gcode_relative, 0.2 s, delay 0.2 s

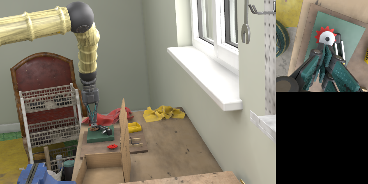R 749 0 105, 0 -1 -100, 89 -46 1, 2. Base. Camera -84 -1774 720, 51 82 -25, 83 -54 -9

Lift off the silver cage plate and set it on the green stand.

G91 G1 X30.9 Y7.3 Z-1.4 A0.0 B0.2 C15.9 S0.0
